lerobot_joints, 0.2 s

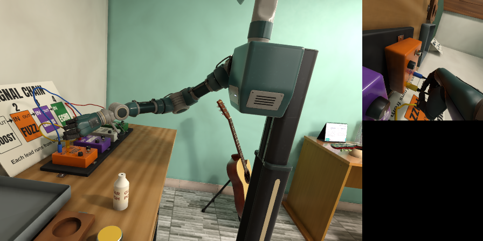R joints 48 25 -62 76 55 -16 -78, 715 19 99, 91 5 -41, -6 100 0, 0, tips 18 37 106, 19 55 108, 7 43 70, -10 41 62, -21 40 56. Torso joints 750. Base. Camera 290 716 399, -1 -97 -26, -99 -2 12
{"j1.pos": 47.6, "j2.pos": 25.4, "j3.pos": -61.8, "j4.pos": 75.9, "j5.pos": 54.8, "j6.pos": -15.6, "j7.pos": -78.2, "grip.pos": 0, "thumb_x.pos": 18.3, "thumb_y.pos": 36.9, "thumb_z.pos": 106.4, "index_x.pos": 18.7, "index_y.pos": 54.5, "index_z.pos": 108.3, "middle_x.pos": 6.7, "middle_y.pos": 43.2, "middle_z.pos": 69.7, "ring_x.pos": -9.8, "ring_y.pos": 41.2, "ring_z.pos": 62.2, "little_x.pos": -21.5, "little_y.pos": 39.8, "little_z.pos": 56.2, "t1.pos": 749.6, "forward.pos": 0.0, "left.pos": 0.0, "turn_left.pos": 0.0}

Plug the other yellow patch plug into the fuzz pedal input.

{"j1.pos": 47.8, "j2.pos": 25.4, "j3.pos": -62.0, "j4.pos": 75.9, "j5.pos": 55.0, "j6.pos": -15.7, "j7.pos": -78.3, "grip.pos": 7, "thumb_x.pos": 17.5, "thumb_y.pos": 31.3, "thumb_z.pos": 107.4, "index_x.pos": 17.7, "index_y.pos": 63.3, "index_z.pos": 107.7, "middle_x.pos": 6.2, "middle_y.pos": 44.2, "middle_z.pos": 72.4, "ring_x.pos": -9.8, "ring_y.pos": 39.8, "ring_z.pos": 64.4, "little_x.pos": -20.5, "little_y.pos": 38.7, "little_z.pos": 58.0, "t1.pos": 749.7, "forward.pos": -0.1, "left.pos": 0.0, "turn_left.pos": 0.0}
